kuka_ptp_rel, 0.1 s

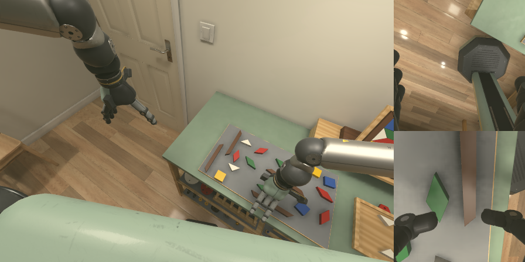R joints 81 53 -116 128 -65 -24 4, 338 -232 59, 0 1 -100, -92 39 1, 45, tips 0 -32 129, 23 100 132, 0 30 131, -23 100 131. L joints -31 134 34 128 -61 25 -112, 427 287 321, 0 0 -100, 0 -100 0, 126, tips 0 76 145, 23 -74 147, 0 -74 147, -23 -74 147. Torso joints 865. Base. Camera 126 12 732, 57 10 -82, 17 -99 0

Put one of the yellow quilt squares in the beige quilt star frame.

R: PTP_REL {A1 0.47, A2 -4.59, A3 0.22, A4 -1.42, A5 -0.53, A6 0.90, A7 3.52}
L: PTP_REL {A1 0.07, A2 -0.01, A3 0.01, A4 0.02, A5 -0.03, A6 0.05, A7 0.01}
